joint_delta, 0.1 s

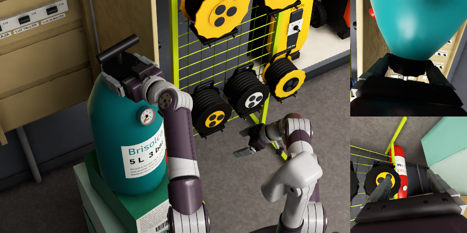R joints 31 82 6 58 -111 -47 48, 596 -336 509, 49 50 -71, -71 71 1, 94. L joints -22 0 -14 84 133 -47 -135, 500 145 1270, 95 20 -25, -21 98 0, 92. Torso joints 459. Camera -488 491 2363, 56 -28 -78, -47 -88 -2

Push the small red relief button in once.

R500500500500501500499500 L498493503512486507516490
